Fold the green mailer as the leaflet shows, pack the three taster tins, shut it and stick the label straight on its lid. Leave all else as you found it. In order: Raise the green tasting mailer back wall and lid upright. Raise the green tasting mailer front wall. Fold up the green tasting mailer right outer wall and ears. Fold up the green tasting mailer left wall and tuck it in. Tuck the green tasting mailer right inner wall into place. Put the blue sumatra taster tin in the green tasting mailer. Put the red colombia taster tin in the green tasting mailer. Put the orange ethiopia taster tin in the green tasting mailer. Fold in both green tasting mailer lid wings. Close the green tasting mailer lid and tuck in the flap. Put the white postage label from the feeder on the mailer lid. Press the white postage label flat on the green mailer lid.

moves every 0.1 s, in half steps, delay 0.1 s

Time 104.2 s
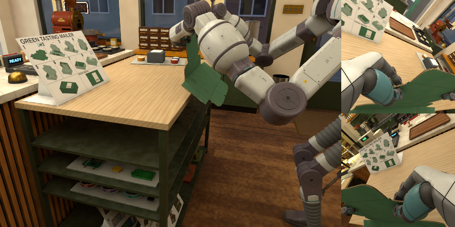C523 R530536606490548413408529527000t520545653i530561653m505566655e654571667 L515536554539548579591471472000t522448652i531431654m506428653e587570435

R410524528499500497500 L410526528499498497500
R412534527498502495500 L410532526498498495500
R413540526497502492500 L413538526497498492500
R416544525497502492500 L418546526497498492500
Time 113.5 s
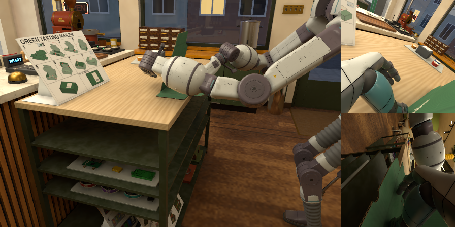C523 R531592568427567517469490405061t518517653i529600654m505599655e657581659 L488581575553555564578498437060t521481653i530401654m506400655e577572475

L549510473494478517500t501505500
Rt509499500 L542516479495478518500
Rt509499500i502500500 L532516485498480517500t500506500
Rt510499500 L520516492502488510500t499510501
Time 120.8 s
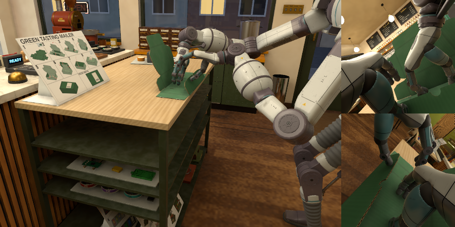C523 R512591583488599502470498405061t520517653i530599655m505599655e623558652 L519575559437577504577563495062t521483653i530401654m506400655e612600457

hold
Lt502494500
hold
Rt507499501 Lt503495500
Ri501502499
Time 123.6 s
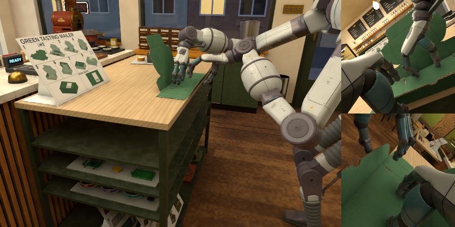C523 R513591583489599502470498405063t527516654i529599654m505599655e623558652 L534580553454589508587547486062t522483653i530401654m506400655e616601450

R592498486496518485500t494501499e550514539
R588502486496516485500e548516533 L500500500
R570506486e541514525
R550508485498502495500 L501502498
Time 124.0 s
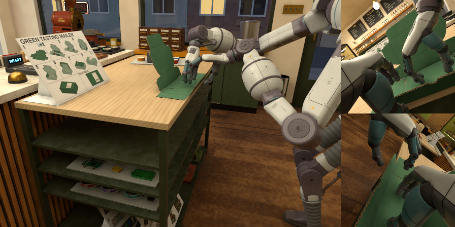C523 R530589581498600501459500409062t523517653i529599654m505599655e633560660 L534580553454588508587547486062t522483653i530401654m506400655e616601449

R532506489 L505502498500498500500
R521502495 L515502496
R520502496498498499500 L522500496500498500500
R523502494498496499500 L525500495500498500500
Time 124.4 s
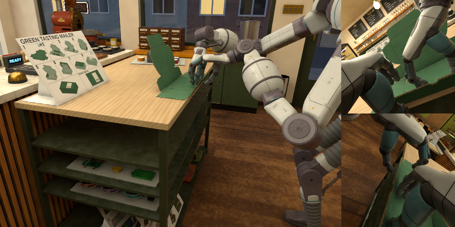C523 R538590579500600500458500409061t521517653i529599654m505599655e637562662 L535580552454588507588547487062t522483653i530401654m506400655e617601449

R525502495500496500500i501500500 L525502495500496500500
R521500495 L525502495e508504497
R516500495501498498500 L520502496
R508500497 L513502497
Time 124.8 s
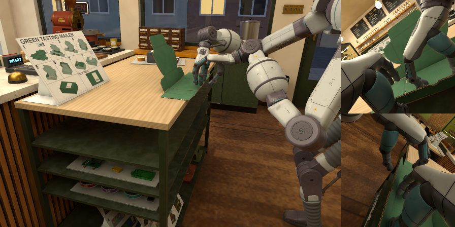C523 R543590578500600500460500408062t521517653i530599654m505599655e640563664 L541580551454588507588547489062t522483653i530401654m506400655e620603449

R497496501
R489494504
hold
R495500502
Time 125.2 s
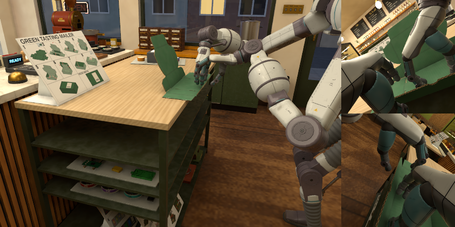C523 R543589577501600500461500408061t522517653i530599654m505599655e639562664 L542580551454588507588547489062t522483653i530401654m506400655e620603448

hold
R500500500
hold
hold
L500498500
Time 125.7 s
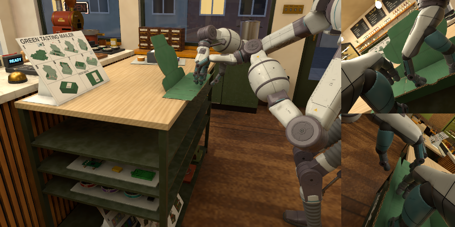C523 R542589578501600500461500408061t522517653i530599654m505599655e639562664 L542580551454588507588547489062t522483653i530401654m506400655e620603448

L503498499
hold
hold
L500500500
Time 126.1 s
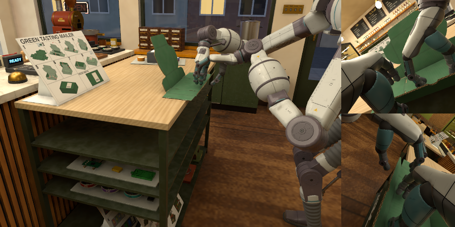C523 R542589578501600500461500408061t522517653i530599654m505599655e639562664 L542580551454588507588547489062t522483653i530401654m506400655e620603448

hold
R500500500 Li500499500
R500476500 L503500499t500504500i500496500m500496500
R499444502 L505500498t500508500i500492500m500493500
R494434521495508497500 Lm500493500
R487454552489522490500
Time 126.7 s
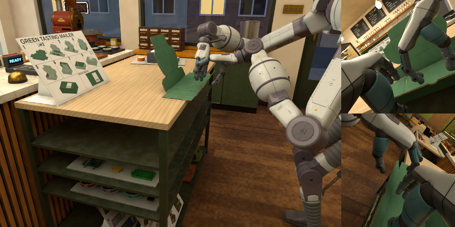C523 R542582578501600500461500408061t522517653i530599654m505599655e637560664 L543580551454588507588547489072t521488653i530395654m506395655e621603448

R483472574486530484500
R479478581484532483500
R479476577484532483500e521484524 L494506508501506494500
R480476575484532483500e523484525 L485512517505514485500
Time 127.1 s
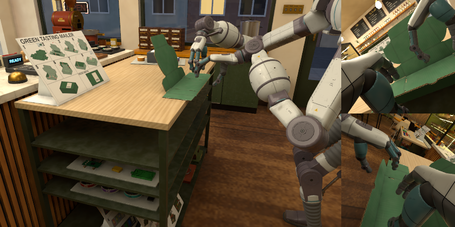C523 R539576592510599489443496418062t522517653i530599654m505599655e640557668 L543580551454589507588547489077t521491653i530393654m506393655e621603448

R485478575484532483500e525486526 L478516522510520480500
R493488577486532484500 L477520524511522479500
R500494580486532484500 L479520523512522477500
R508498582486532484500 L484522523510518476500
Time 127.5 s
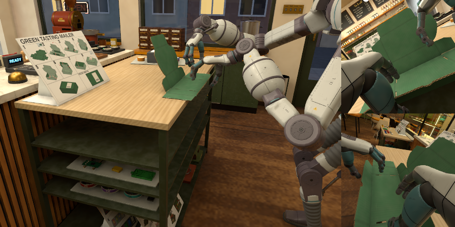C523 R537572606517595475425496434062t522517653i530599654m505599655e645555673 L539584556468593517591535479077t522491653i530393654m506393655e618601447

R513504581483532485500 L488526523510516476500
R515508581485532486500 L487528525509514478500
R513508581486532484500 L491528518508510484500
R511506580484532483500 L495526509
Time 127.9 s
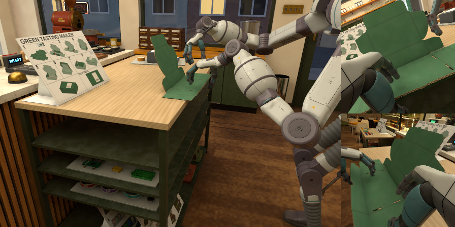C523 R539572622520590460412499453062t522517653i530599654m505599655e655555679 L537589561486596525593522471077t521491653i530393654m506393655e615599448

R503510573483532485500 L499528502
R493518563485532486500 L500526500500500500500
R470530546485534490500e513506502 L498520499
R449544530485534495500
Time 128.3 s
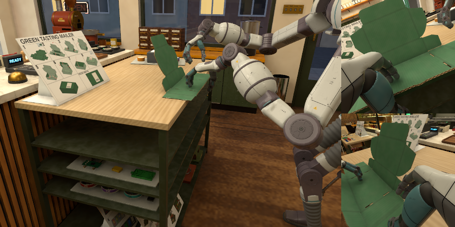C523 R539574636519582446404505474062t522517653i530599654m505599655e662555682 L537593561486595527593522470078t521491653i530393654m506392654e616600447

R433556518484536496500 L497516501
R428558510483536498500
R441546479489526499500
R463528436 Lm499500502
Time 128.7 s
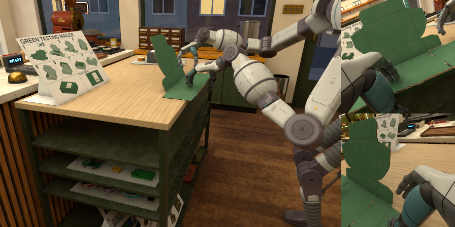C523 R526584639507574433400506497062t522517653i530599654m505599655e661559679 L537593561485595527593523470078t521491653i530393654m506393653e617600447

R505500424500498504500
R551480447502488505500
R572472464501482507500e550494525 Lm499500502
R562474457499478506500
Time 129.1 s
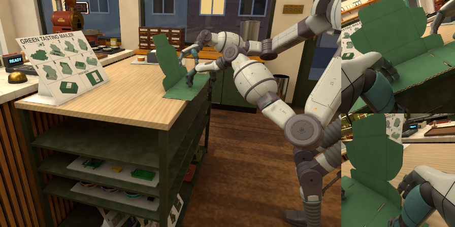C523 R530583627507574434400504495062t522517653i530600654m505599655e662563677 L537593561485595527593523470078t521491653i530393654m506393654e617600447

R536482442496476507500i500499500 Lm499500502
R513488430497476505500 Lm499500502
R493498429497478505500i500498500
R478502437497480505500
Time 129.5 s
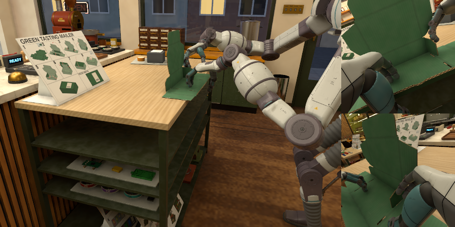C523 R537580615513574434402499479062t522517653i530599654m505599655e665564678 L537593561485595527593523470078t522491653i530393654m506392654e617600447

R477506457498486504500i500500501
hold
R496502498500498500500i500501500m501501500 Lm500503501
R499502502
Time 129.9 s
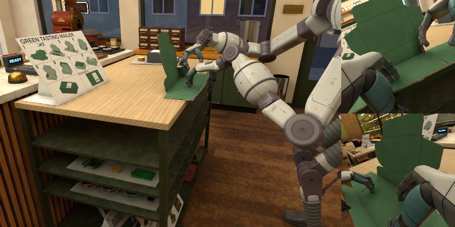C523 R534580608517574435404497472061t522517653i530599655m505599654e658566673 L537593561485595527593523470079t522491653i530393654m505391655e617600447

hold
Lm501503501
Rm500501500 Lm501504501
hold
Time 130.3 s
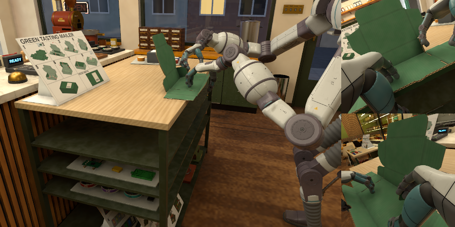C523 R534580608517574435404497471062t522517653i530599655m506599654e658566673 L537593561485595527593523470079t522491653i530393654m506391655e617600447

hold
R496502503 Lm500504501
R495504502
Lm500505501
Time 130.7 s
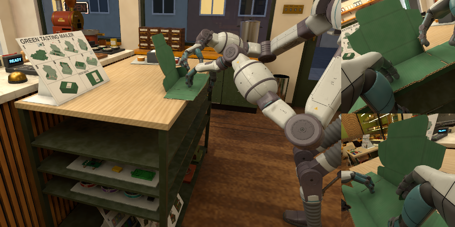C523 R534580608517574435404497471062t522517653i530599655m506600654e658566673 L537593561485595527593523470079t522491653i530393654m506391655e617600447

hold
hold
R520506532499514502500
R542510564501530503500 Lm500505501
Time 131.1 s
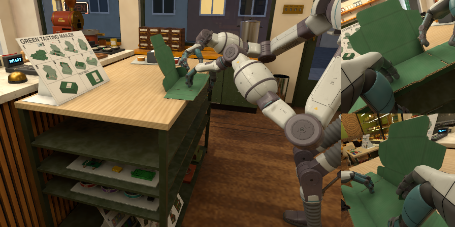C523 R534580608516574435404496472062t522517653i530599655m506599654e658566673 L537593561485595527593523470079t522491653i530393654m506392655e617600447

R556514584501538503500e621488554
R553510576498536504500e615482547
R539510551498536504500 Lm500505500
R528506525500534504500m500499500 Lm500506500
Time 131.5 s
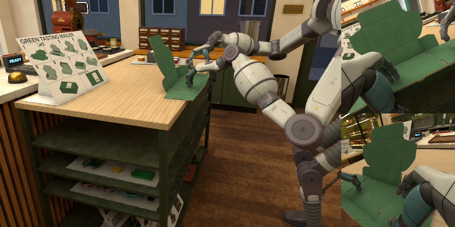C523 R544582624498574433400494497062t522517653i530599655m506600654e678564682 L537593561485595527593523470079t522491653i530393654m505391655e617600447

R522504509500532504500
R523502507500532504500
R523502507498534504500
R524504505498534504500
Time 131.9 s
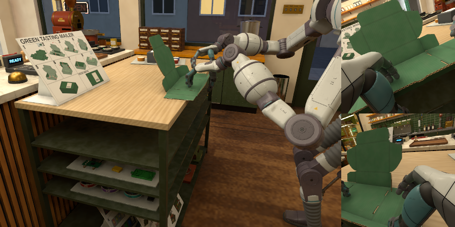C523 R548583626480574436403491520062t522517653i530599655m506599654e693562686 L537593561485595527593523470078t522491653i530393654m506392654e617600447

R523504507499532502500
R524504505501532503500 Lm500506500
R525504499501532503500
R525506490500530504500
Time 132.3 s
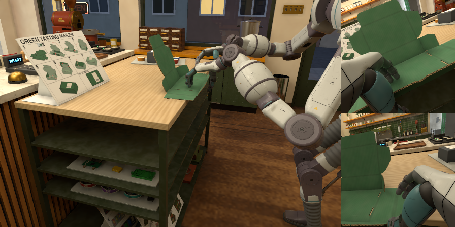C523 R552583628464573442410489543062t522517653i530599655m506599654e703565685 L537593561485595527593523470078t522491653i530393654m506392654e617600447

R525506486501530503500e531556457 Lm500507501
R526508484501530503500e526560453
R526506484499530502500
R523510480499528502500
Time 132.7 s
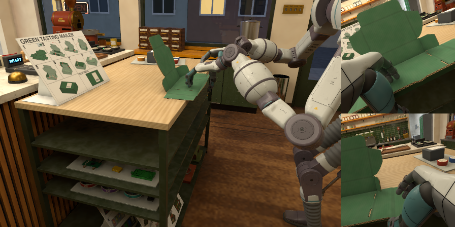C523 R557584625450572451421487560062t522517653i530599655m506599654e710575677 L537593561485595527593523470078t522491653i530393654m506392654e617600447

R513520466500518500500
R499530453500508500500
R471510469496500498500 Lm501508500
R446478495491494500500
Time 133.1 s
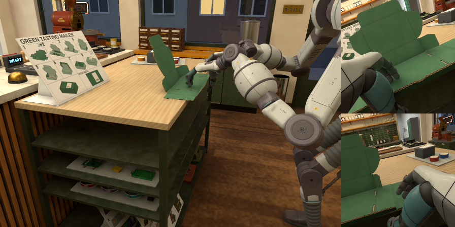C523 R559587619445571456429487569062t522517653i530599655m506599654e712587665 L537593561485595527593523470078t522491653i530393654m506392655e617601447

R432462502488492501500e429486516
R433470486487492500500
R442476464487492500500
R453486447487492500500
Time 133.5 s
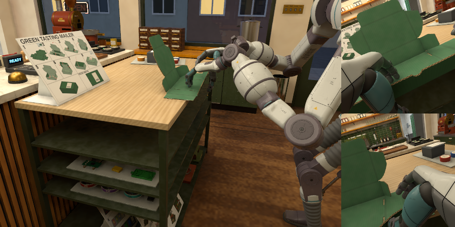C523 R547580617447567448425492566062t520517653i530599655m506599654e699587666 L537593561485595527593523470078t522491653i530393654m506392654e617600447

R468494439487494500500
R481504445488494501500t505498501i500501500m500502500
R496512500497498505500t504493500i500505500m500505500 Lm500508501
R505518561506502510500t502488500i500508500m500509500e544482524
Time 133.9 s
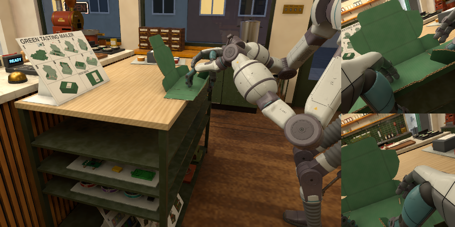C523 R541579605450562440422497562062t522517653i530600655m506600654e689591661 L537593561485595527593523470078t522491653i530393654m507392654e617600447

R511520598511504510500t501484500i500511500m500511500
R511520598511504510500t500484499i500511500m500511500 Lm499507501
R507514562507502508500t499490500i500511500m500510500
R501506525t498496500i500507500m500507500
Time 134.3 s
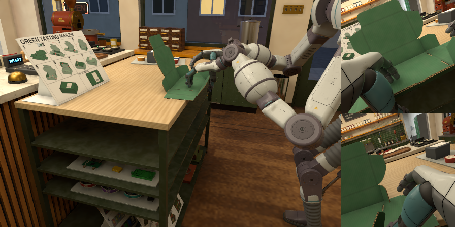C523 R543583623444562445424487563093t523499653i530613655m506613655e699586667 L537593561485595527593523470078t522491653i530393654m506393655e617600447

hold
Rt499501500 Lm500508500
hold
R489502504499494493500
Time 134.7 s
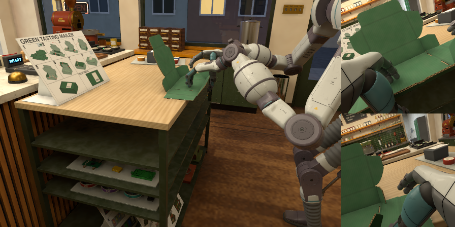C523 R543583624443562446424486563100t521498653i530618655m506618655e701585667 L537593561485595527592523470078t522491653i530393654m506393655e617600447

R471500512497486483500
R456498520497478476500
R452498525497476471500
R451498527497474471500
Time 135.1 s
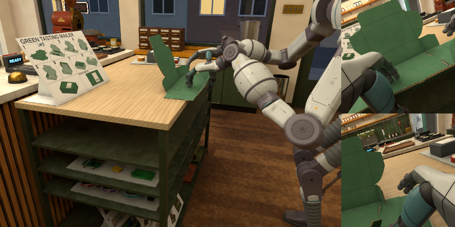C523 R538583626457567439417497555100t521498653i530618655m506618655e693578674 L537593561485595527592523470078t522491653i530393654m506393655e617600447

R451496527497474471500 Lm500507500
R461508519497480479500
R482528509499490488500
R504538500
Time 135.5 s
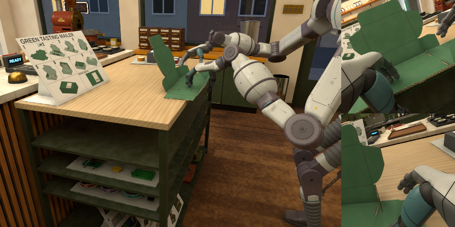C523 R530584630479571433410513541100t521498653i530618655m506618655e677567679 L537593561485595527592523470078t522491653i530393654m506393654e617600447

R517522497
R523506494e524494510
R526502493
R520492496
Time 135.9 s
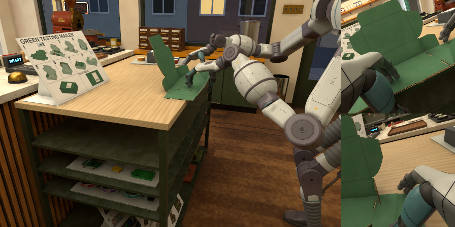C523 R534588629479571433410513542100t521498653i530618655m506618655e680568680 L537593561485595527592523470078t522491653i530393654m506393654e617600447

R509476505
R501468507
R497482505
Lm500506500
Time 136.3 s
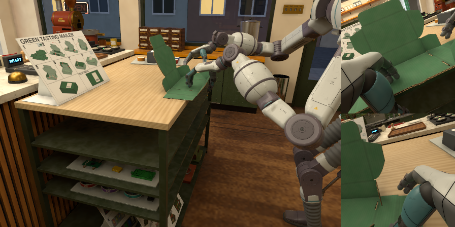C523 R536583630479571433410513542100t521498653i530618655m506618655e682565682 L537593561485595527593523470078t522491653i530393654m506393654e617600447

Lm500506501
hold
R500500504501500503500
R513500518504506513500
R528500534510514525500 Lm500505501
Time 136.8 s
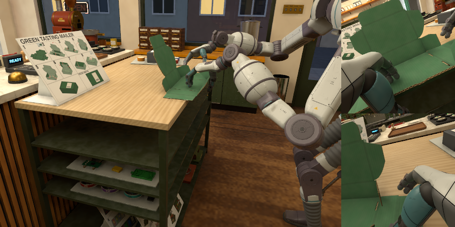C523 R536583630479571433410512541100t521498653i530618655m506618655e682565682 L537593561485595527593523470078t522491653i530393654m506393654e617600447

R537502543512518533500
R538500544513518536500
R537502541513516536500
R538502540511516535500
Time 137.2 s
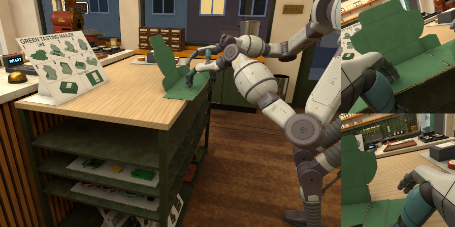C523 R542583638458570442414491551100t521498653i530618655m506618655e698567683 L537593561485595527593523470078t522491653i530393654m506393655e617600447

R541504539511518535500
R541510539511518532500
R533536541508512520500
R520558539504504509500 Lm500504500
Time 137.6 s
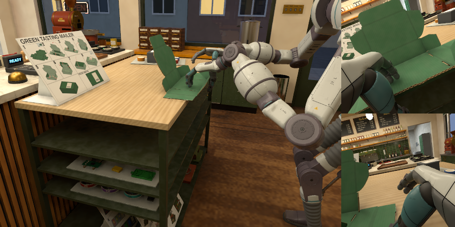C523 R549583646436561454426467558100t521498653i530618655m506618655e715577675 L537593561485595527593523470078t522491653i530393654m506393655e617600447

R505560521
R494546495 Lm499505500
R484522470
R480506459498500499500
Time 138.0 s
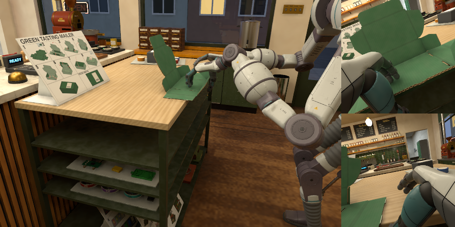C523 R551593651433560456428463559100t521498653i530618655m506618655e720581670 L537593561485595527593523470078t522491653i530393654m506393654e617600447

R483488471493500496500 Lm500504501
R486476493487498495500e483478525
R486462506483494494500e478444556
R479456505482488491500e468424571
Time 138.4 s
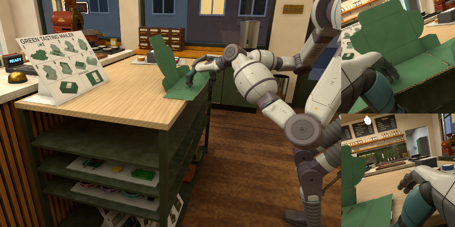C523 R548591645434559453427467560100t521497653i530618655m506618655e716583669 L537593561485595527593523470078t522491653i530393654m506393654e617600447

R470454489480484490500t501501500e455418571
R461460471480480490500e441418564 Lm500504501
R452478467483478489500e429426552
R446496475486478488500e422438539
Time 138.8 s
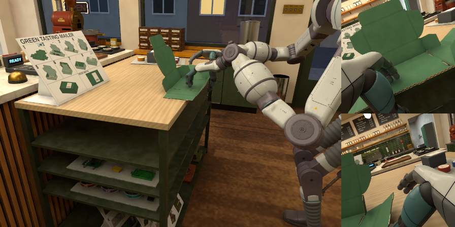C523 R543582642443555439420479556100t521498653i530618655m506618655e707568682 L537593561485595527593523470078t522491653i530393654m506393654e617600447

R440506481488480487500
R442508482488480487500t502501501
R449508472490474488500
R460512464492470489500
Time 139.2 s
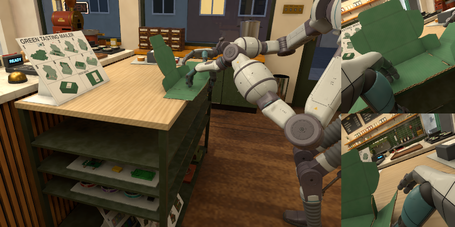C523 R533582637458553427411491545100t520498653i530618655m506618655e691558688 L537593561485595527593523470078t522491653i530393654m506393654e617600447

R465514458492466489500 Lm499504502
R470514458491468491500
R479508471494480495500
Rt503501500
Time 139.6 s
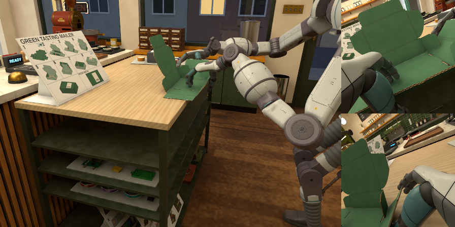C523 R527584629479551416403499523099t521498654i530618655m506618655e677562683 L537593561485595527593523470078t522491653i530393654m506393655e617600447

hold
Lm500503501
hold
Lm500504500
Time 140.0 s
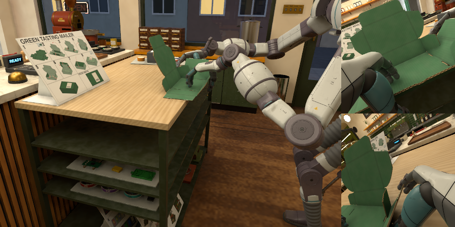C523 R526584627482550415402500520099t521499653i530618655m506618655e674563682 L537593561485595527592524470078t522491653i530393654m505393655e617600447

R483502494501494494500 L496516503497500487500t500496500i500504500m500505500
R460502482503480486500 L491512504495498475500t500495500i500506500m500506500
R449500472502470483500 L486508506494498468500t500495500e452482532
R458502468499466488500 L483508507494498463500t500495500i500505500m500505500
